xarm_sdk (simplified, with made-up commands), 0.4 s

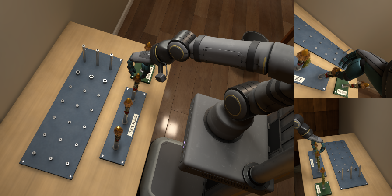R 399 -17 166, -2 0 -100, 96 -28 -2, 19, tips 12 23 105, 20 55 105, 5 56 105. Base. Camera 345 479 802, 0 -55 -84, -95 -25 16
arm.set_servo_cartesian([399.3, -16.7, 166.1, -178.7, 0.5, 73.6])
arm.set_gripper_position(204)
arm.move_thumb(11.9, 23.4, 104.8)
arm.move_index(19.9, 54.7, 105.5)
arm.move_middle(4.8, 55.9, 104.9)
base.move(0.0, 0.0, 0.0)

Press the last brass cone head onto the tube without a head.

arm.set_servo_cartesian([399.2, 61.4, 189.8, -176.5, -0.1, 84.3])
arm.set_gripper_position(218)
arm.move_thumb(12.9, 22.9, 104.8)
arm.move_index(19.9, 55.8, 105.5)
arm.move_middle(4.8, 55.9, 105.7)
base.move(0.1, -0.1, 0.0)
